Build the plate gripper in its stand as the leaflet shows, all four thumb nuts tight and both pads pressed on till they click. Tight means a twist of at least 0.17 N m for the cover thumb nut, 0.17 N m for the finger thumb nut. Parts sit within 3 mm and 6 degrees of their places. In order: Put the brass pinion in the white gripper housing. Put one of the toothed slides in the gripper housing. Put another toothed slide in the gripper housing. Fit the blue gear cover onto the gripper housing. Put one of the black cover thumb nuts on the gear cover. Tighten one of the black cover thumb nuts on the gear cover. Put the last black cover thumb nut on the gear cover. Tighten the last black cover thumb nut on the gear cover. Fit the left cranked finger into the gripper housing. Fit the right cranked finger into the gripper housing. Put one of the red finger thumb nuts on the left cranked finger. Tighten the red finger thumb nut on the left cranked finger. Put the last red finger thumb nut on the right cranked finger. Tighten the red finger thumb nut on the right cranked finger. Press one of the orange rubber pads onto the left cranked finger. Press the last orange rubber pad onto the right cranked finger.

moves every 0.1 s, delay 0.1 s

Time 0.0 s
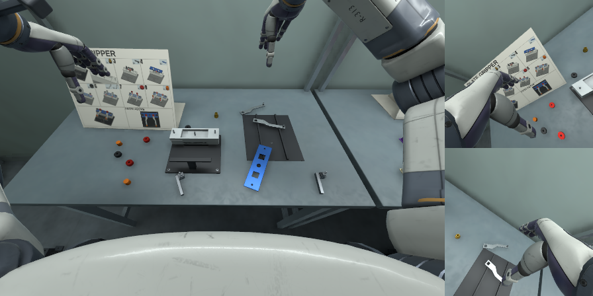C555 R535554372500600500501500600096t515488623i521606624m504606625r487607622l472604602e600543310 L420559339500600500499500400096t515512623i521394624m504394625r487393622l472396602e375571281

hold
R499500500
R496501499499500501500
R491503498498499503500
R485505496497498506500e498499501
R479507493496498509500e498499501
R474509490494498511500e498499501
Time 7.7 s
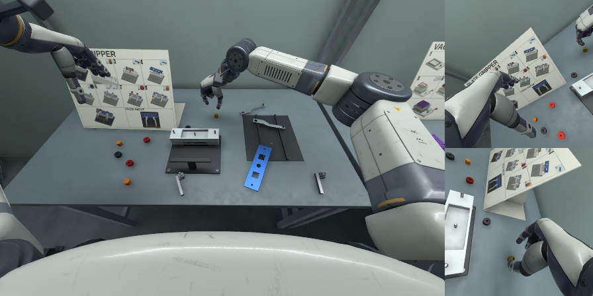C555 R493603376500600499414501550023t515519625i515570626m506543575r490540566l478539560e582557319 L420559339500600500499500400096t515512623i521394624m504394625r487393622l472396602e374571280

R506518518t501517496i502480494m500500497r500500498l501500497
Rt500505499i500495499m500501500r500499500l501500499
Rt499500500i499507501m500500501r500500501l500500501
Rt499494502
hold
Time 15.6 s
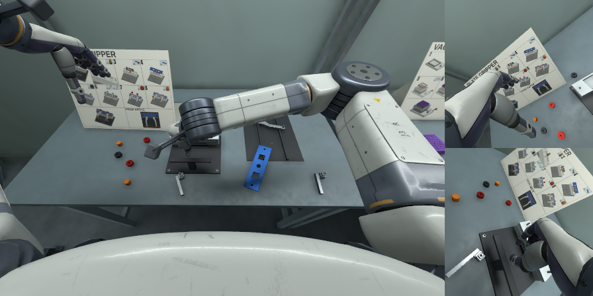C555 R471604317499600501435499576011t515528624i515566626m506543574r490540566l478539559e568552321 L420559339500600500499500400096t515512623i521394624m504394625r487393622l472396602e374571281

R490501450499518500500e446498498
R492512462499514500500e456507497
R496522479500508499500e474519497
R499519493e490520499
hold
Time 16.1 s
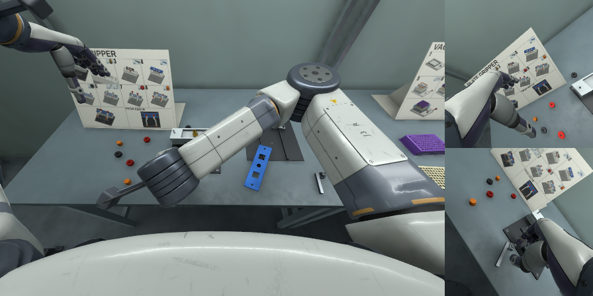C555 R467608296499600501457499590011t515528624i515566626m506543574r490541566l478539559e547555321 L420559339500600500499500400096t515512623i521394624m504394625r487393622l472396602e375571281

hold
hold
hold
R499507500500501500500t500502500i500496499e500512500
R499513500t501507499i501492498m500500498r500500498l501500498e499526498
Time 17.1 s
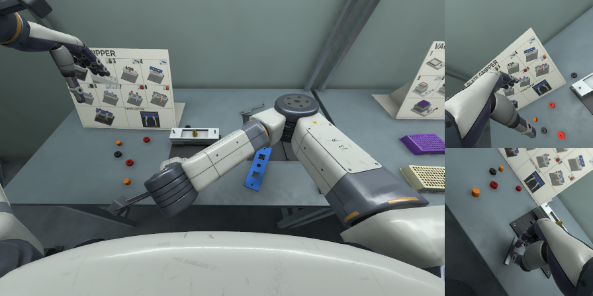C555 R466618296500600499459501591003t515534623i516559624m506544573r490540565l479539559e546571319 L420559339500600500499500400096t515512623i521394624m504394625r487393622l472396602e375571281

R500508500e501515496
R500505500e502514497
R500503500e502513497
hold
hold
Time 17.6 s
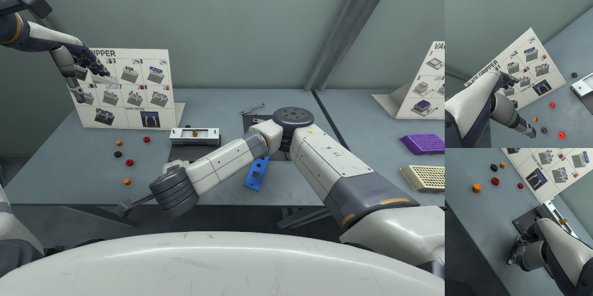C555 R466621296500600500459500591006t515531624i515562625m506544574r490540566l479539559e547579318 L420559339500600500499500400096t515512623i521394624m504394625r487393622l472396602e374571281

R500503499
R500502497t500498501i500502501
R500502494
R499503492
R499503490t500498500
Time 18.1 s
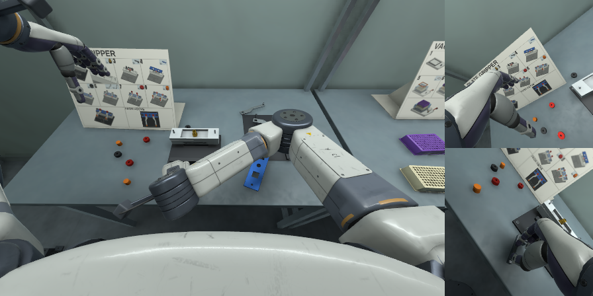C555 R466621295500600500459500591008t515531625i515564626m506544574r490540566l479539559e547580317 L420559339500600500499500400096t515512623i521394624m504394625r487393622l472396602e374571281

R499503489
R499503490i500498500
R499502490t500500499
R500502491t500501500
R500501492
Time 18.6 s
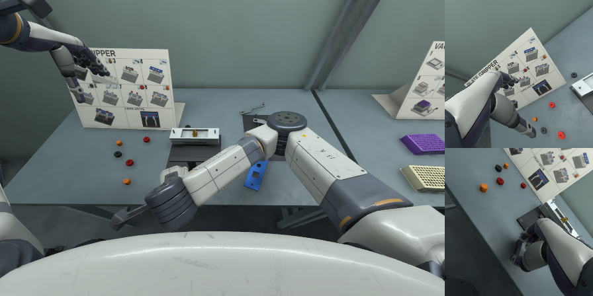C555 R466622290500600500459500591010t515529624i515564626m506544574r490540566l479539559e544581316 L420559339500600500499500400096t515512623i521394624m504394625r487393622l472396602e375571281

R500500495t500501500i500500499
hold
hold
hold
hold
R500488502500493500500t500496500i500504500
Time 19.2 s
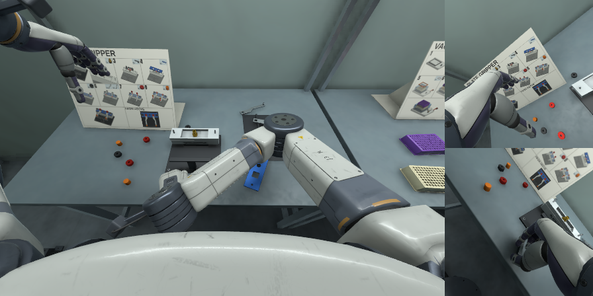C555 R466622288500600500459500591008t515531624i515563625m506544574r490540566l479539559e542582316 L420559339500600500499500400096t515512623i521394624m504394625r487393622l472396602e375571281

R500479503500484500500
R500480506500472500500
R500490508500463500500e541480510
R501494510500457500500e548480508
R501495510500455501500e546482504
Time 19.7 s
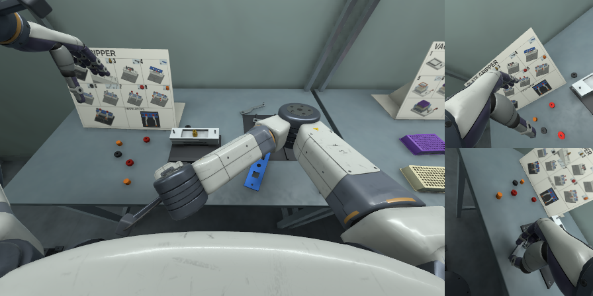C555 R466615290501600500430501572013t515527624i516567625m506544574r490540566l479539559e552575319 L420559339500600500499500400096t515512623i521394624m504394625r487393622l472396602e375571281

R500495509500455501500
R499495509500456501500
R499495509499457501500
R499496510499458501500
R500496509499462501500
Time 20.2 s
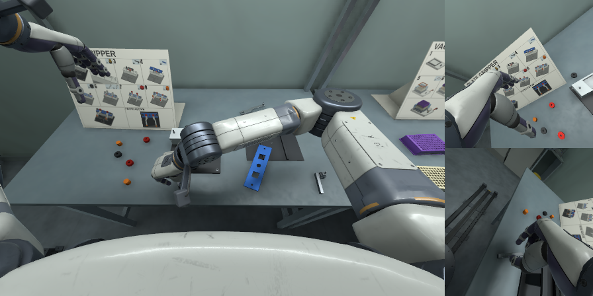C555 R466613294501600501400501503013t515527624i516567625m506544574r490540566l479539559e568566321 L420559339500600500499500400096t515512623i521394624m504394625r487393622l472396602e374571281

R500497507500468501500
R500498504500480501500
R499499501500491500500
hold
R500500500
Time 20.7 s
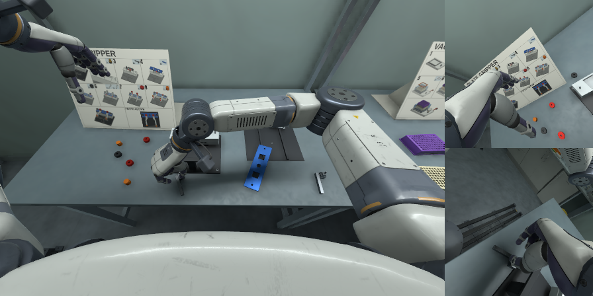C555 R466612297499600500409499459013t515527624i516567625m506544574r490540566l479539559e568566321 L420559339500600500499500400096t515512623i521394624m504394625r487393622l472396602e374571281

hold
R501506501
R501516500
R501523500500501499500
R500522501
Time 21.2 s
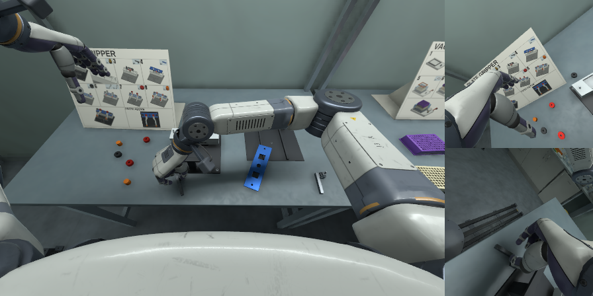C555 R466616297500600500409500458013t515527624i516567625m506544574r490540566l479539559e568567320 L420559339500600500499500400096t515512623i521394624m504394625r487393622l472396602e374571281

R500520501
R500517500
R501514499
R500507500
hold
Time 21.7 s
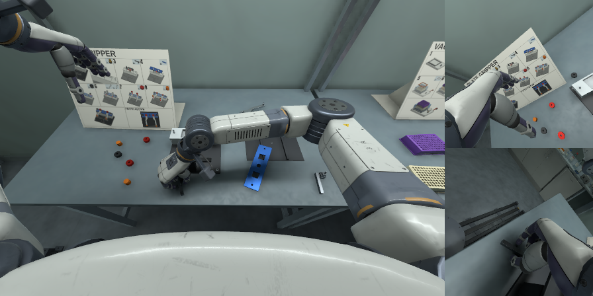C555 R466624298500600500409501459013t515527624i516567625m506544574r490540566l479539559e568573319 L420559339500600500499500400096t515512623i521394624m504394625r487393622l472396602e374571281

R500500500
hold
Rt500505500i499497500
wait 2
Rt500504500i500496500
Rt500504500
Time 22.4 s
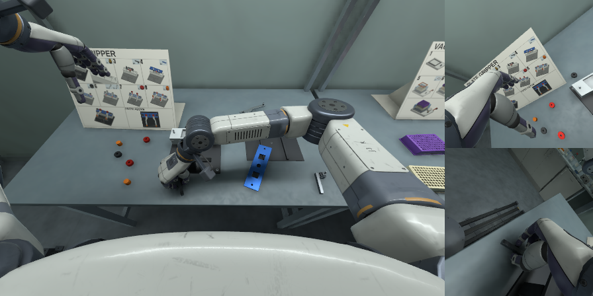C555 R466624298500600500409500459008t515531624i515564625m506544574r490540566l479539559e568573319 L420559339500600500499500400096t515512623i521394624m504394625r487393622l472396602e374571281

Ri501496500
Rt500504500i501496500
Rt500504500i501496500
Rt500504500i500496500
Rt500499500i500495500
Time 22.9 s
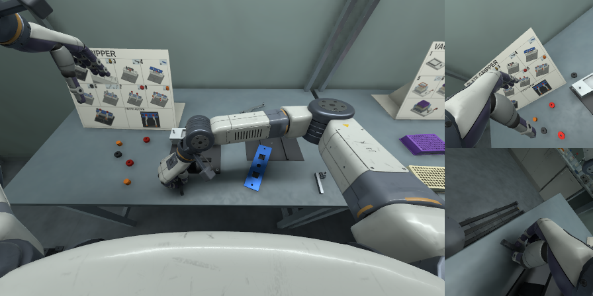C555 R466624298500600500409500459000t515536624i516559625m506544574r490540566l479539559e568573319 L420559339500600500499500400096t515512623i521394624m504394625r487393622l472396602e374571281

Rt500505498i500495498
Rt501511496i502490496m500500497r500500497l500500498
Rt502517494i503487494
R500499500i502487495m500500497r500500497l501500497
Rm500500497r500500497
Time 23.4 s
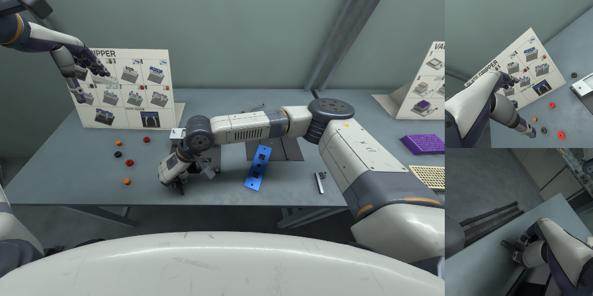C555 R466624298500600500409501459000t515537624i517557625m506544572r490540564l479539558e568573319 L420559339500600500499500400096t515512623i521394624m504394625r487393622l472396602e374571281

R500498497m500500497l501501498
R500498494m500500497r500500497l500500498
R500498491
R499499489m500500497r500501497l500500498
R499500488
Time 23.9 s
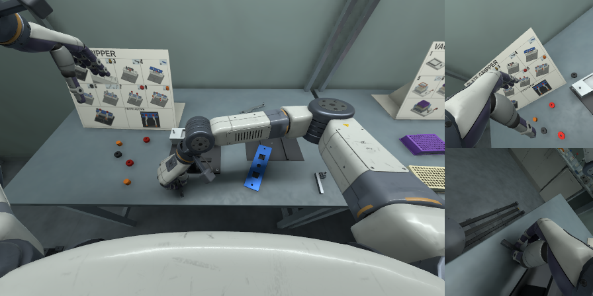C555 R466624295500600500409500459000t515538624i516557625m506544568r490540560l479540555e568573319 L420559339500600500499500400096t515512623i521394624m504394625r487393622l472396602e374571281

R500500488m500500497r500501498l500501498
R500501490
R500502493m500501498r500501498l500501498
hold
hold
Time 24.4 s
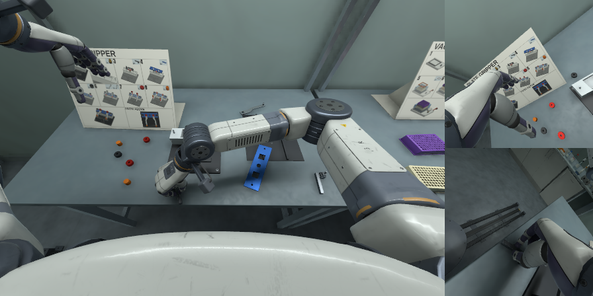C555 R466624290500600500409501459000t515538624i516557625m507544564r490541557l478541552e567573319 L420559339500600500499500400096t515512623i521394624m504394625r487393622l472396602e374571281

Rm500500499r499501499l500501499
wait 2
Rt501508497i501492497
Rt500501500i500499500
Rt500498500i500502500r501500500
Rt500496500i499504500
Rt500490500i499509500m500500502r500499502l501499502
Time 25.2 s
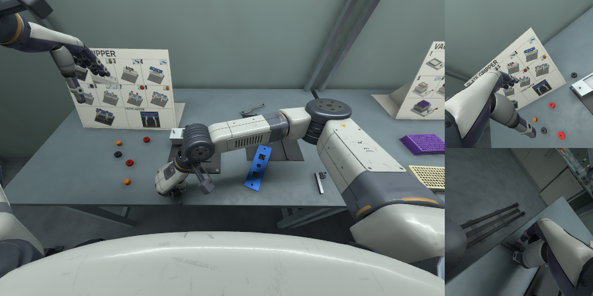C555 R466624290500600500409500459000t515536624i516558625m507545563r490543556l478542551e567573319 L420559339500600500499500400096t515512623i521394624m504394625r487393622l472396602e374571281

Rt500488500i499512500m500497504r500497503l500499503
Ri500508500m500499507r500498506l501498506
Rm500500504r500499504l500499503
Rm500501506r500500503
Rm500500505r500500502l500500502
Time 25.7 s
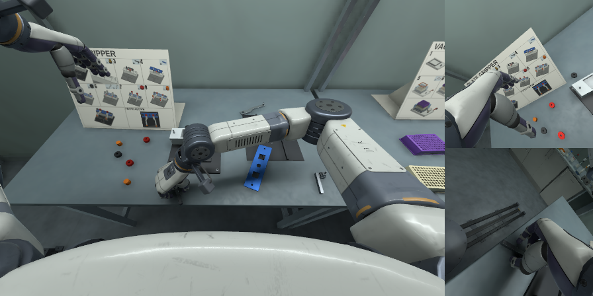C555 R466624290500600500409501459018t515524624i515570625m507544569r490540561l478540555e567573319 L420559339500600500499500400096t515512623i521394624m504394625r487393622l472396602e374571281

R500493500m500499503r500500502
R500478500m499500502r500500502e499485503
R500467501500507500500r500500502l500500502e502477504
R500468503500521500500r500500502e504476503
R501477505500534500500r500500502
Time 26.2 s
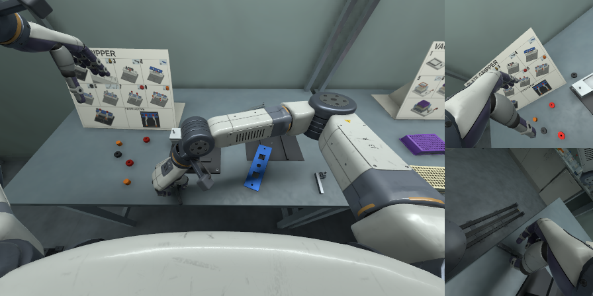C555 R466615290500600500406501465018t515523624i515570625m506543574r490540564l478540558e568566321 L420559339500600500499500400096t515512623i521394624m504394625r487393622l472396602e375571281

R501486506500539500500l501499501
R500491506500541501500
R499493506500542501500
R499493506500542500500
R499493506500542500500
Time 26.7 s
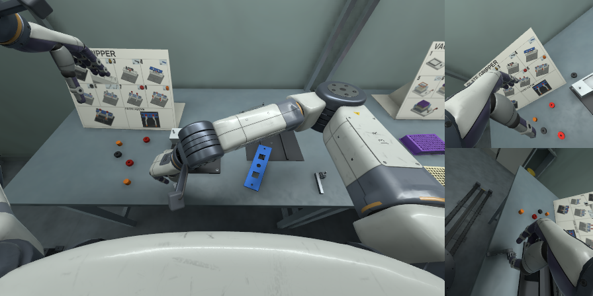C555 R466609293500600500403500526018t515523624i516570625m506543574r490540566l479539560e566563321 L420559339500600500499500400096t515512623i521394624m504394625r487393622l472396602e374571281

R499493506500542500500
R500493506500542500500e462495499
R500497506500538499500
R500505505500529499500
R500509503500518499500
